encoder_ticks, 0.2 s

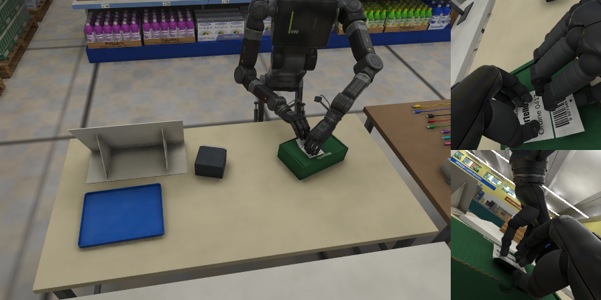R joints 16 10 -30 88 0 -8 16, 571 -19 883, 70 35 -62, 55 28 79, 20, tips 15 27 124, 21 62 126, 4 62 125, -12 63 122, -27 65 109. L joints 68 11 -70 52 72 -50 -15, 624 6 872, 1 -1 -100, -65 76 -1, 29, tips 16 -26 124, 21 -70 125, 4 -70 125, -13 -72 122, -27 -73 109. Torso joints 334. Base. Camera 1627 -372 1843, -71 0 -71, -2 100 2
2229,2165,1712,3055,2049,1957,2230,20,15,27,124,21,62,126,4,62,125,-12,63,122,-27,65,109,2816,2172,1248,2636,2871,1478,1873,29,16,-26,124,21,-70,125,4,-70,125,-13,-72,122,-27,-73,109,334,0,0,2048

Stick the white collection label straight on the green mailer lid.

2275,2201,1664,3095,2070,1808,2276,20,14,27,124,21,62,126,4,62,125,-12,62,122,-28,64,109,2810,2170,1245,2627,2870,1480,1867,46,14,-16,125,21,-77,126,4,-74,126,-13,-72,122,-27,-73,109,334,0,0,2048
